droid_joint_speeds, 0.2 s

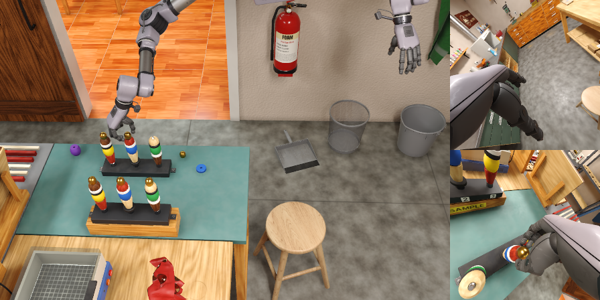R joints -12 61 79 41 -66 72, 343 -704 222, -8 24 -97, 26 -93 -26, 34, tips 15 22 124, 23 71 125, 5 71 125, -11 40 66, -27 38 59. L joints 4 74 125 -122 71 -144, 418 341 434, 0 0 -100, -100 0 0, 96, tips 15 12 123, 26 -105 124, 5 -106 125, -16 -106 122, -40 -102 103. Torso joints 801. Base. Camera 1669 -508 1482, -67 10 -73, 19 98 -5

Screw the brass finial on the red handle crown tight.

[-0.23, 0.28, -0.07, 0.87, 0.78, -2.20, 0.65, 0.000, 0.000, 0.000, 0.000, 0.000, 0.000, 0.000, 0.000, 0.000, 0.000, 0.000, 0.000, 0.000, 0.000, 0.000, 0.00, 0.00, 0.00, 0.00, 0.00, 0.00, 0.00, 0.000, 0.000, 0.000, 0.000, 0.000, 0.000, 0.000, 0.000, 0.000, 0.000, 0.000, 0.000, 0.000, 0.000, 0.000, 0.000, 0.000, 0.000, 0.00]
